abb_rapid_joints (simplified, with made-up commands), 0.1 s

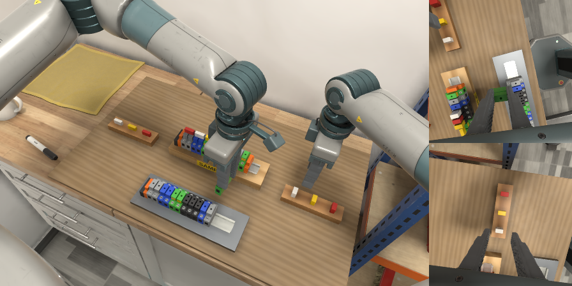R joints 97 48 -96 104 -86 88 -38, 603 -277 141, 0 0 -100, -100 -7 0, 44. L joints 105 2 -98 102 -77 80 6, 473 -114 170, 0 1 -100, -100 5 0, 25. Torso joints 733. Base. Camera 120 -258 748, 57 29 -77, 49 -87 4
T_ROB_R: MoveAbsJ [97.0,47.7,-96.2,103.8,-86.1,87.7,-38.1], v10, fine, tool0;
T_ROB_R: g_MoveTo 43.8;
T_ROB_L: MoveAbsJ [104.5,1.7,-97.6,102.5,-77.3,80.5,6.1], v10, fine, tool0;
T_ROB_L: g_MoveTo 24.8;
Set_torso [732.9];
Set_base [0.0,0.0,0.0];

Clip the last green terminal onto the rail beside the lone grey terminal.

T_ROB_R: MoveAbsJ [97.0,47.6,-96.2,103.7,-86.1,87.8,-38.1], v10, fine, tool0;
T_ROB_L: MoveAbsJ [102.3,-2.0,-100.4,105.9,-80.8,76.4,19.7], v400, fine, tool0;
T_ROB_L: g_MoveTo 0.2;
Set_base [0.1,0.0,0.0];
